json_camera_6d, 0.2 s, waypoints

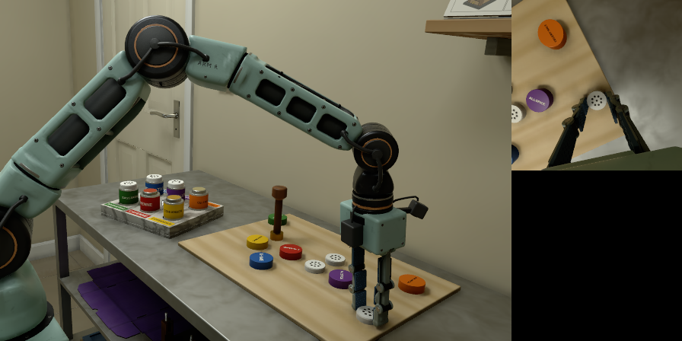R 196 231 791, 5 95 30, 46 25 -85, 42. Base. Camera 450, 5 -97 -25
{"arm": {"position": [0.196, 0.231, 0.791], "rotation": [0.887, -0.184, 0.423, 0.458, 0.247, -0.854], "gripper": 0.042}, "base": [0.000, 0.000, 0.000]}

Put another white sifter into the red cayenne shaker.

{"arm": {"position": [0.188, 0.210, 0.794], "rotation": [0.883, -0.186, 0.430, 0.466, 0.247, -0.850], "gripper": 0.028}, "base": [0.000, 0.000, 0.000]}
